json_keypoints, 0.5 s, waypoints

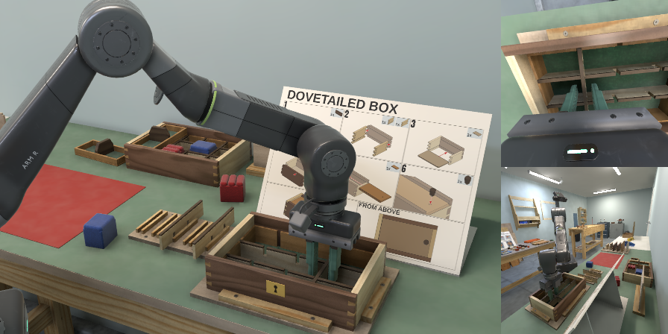R 677 -105 884, 0 0 -100, -69 73 0, 26. Base. Camera 284 -919 1504, 28 86 -42, 95 -32 -2
{"arm": {"points": [677.0, -105.5, 1003.5, 692.9, -122.0, 883.5, 661.2, -88.6, 883.6]}, "base": [0.0, 0.0, 0.000]}

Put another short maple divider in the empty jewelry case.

{"arm": {"points": [671.5, -95.2, 1038.0, 687.3, -111.8, 918.0, 655.7, -78.4, 918.1]}, "base": [0.0, -0.1, 0.000]}
